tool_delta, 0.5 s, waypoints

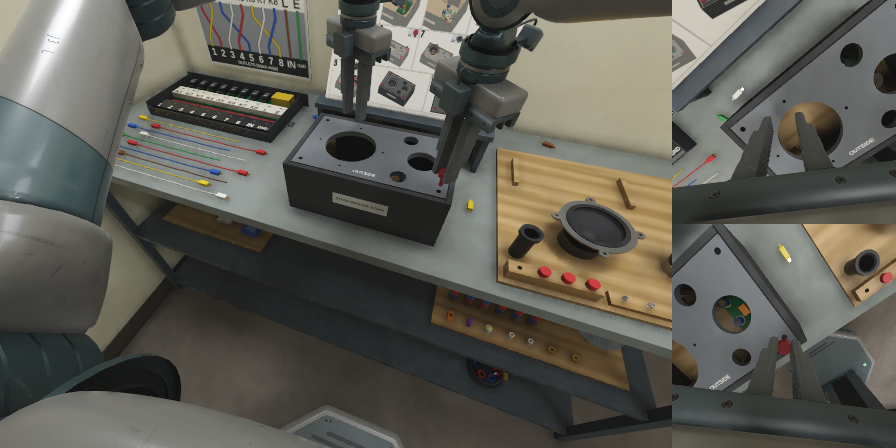R 192 343 408, 0 100 0, 42 0 -91, 18. L 39 343 609, 0 100 0, 63 0 -78, 32. Base. Camera 1322, 0 77 64, 100 0 0

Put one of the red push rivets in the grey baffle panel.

R501500515500500500482 L500500500 B500500500
